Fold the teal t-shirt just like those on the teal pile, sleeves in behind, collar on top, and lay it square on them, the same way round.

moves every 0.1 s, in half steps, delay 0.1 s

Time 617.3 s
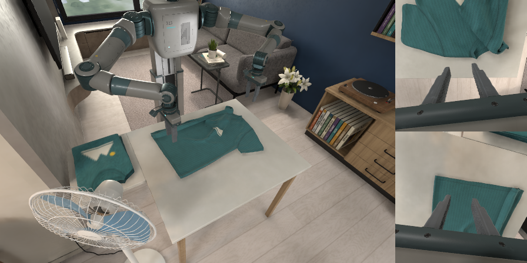C544 R476693437500600500445500583049e392615453 L594693528500600500439500579050e630611605

R501498497500500500500 L499498498
R498498501
hold
hold
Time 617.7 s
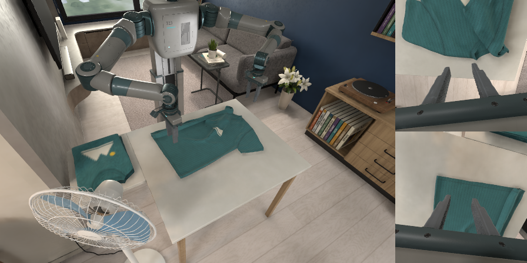C544 R477693436500600500445500583049e394615453 L594693528500600500435500576050e630611604

R498502501 L500502500
R498512501e506512499 L498512501e500514496
R498528501e506528499 L499528503e498530496
R498546501e506544499 L499546503e498546496
R498558501e506554499 L498558501e498556496
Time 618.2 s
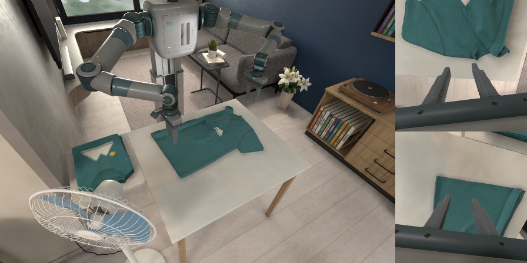C544 R477694436500600500445500583049e394616453 L595694528500600500435500576050e630613604

R498558501e506558499 L498558501e500558496
R499558503e504560500 L498558501e500560496
R499554503e504558500 L498554501e500558496
R499554503e504556500 L498552501e500556496
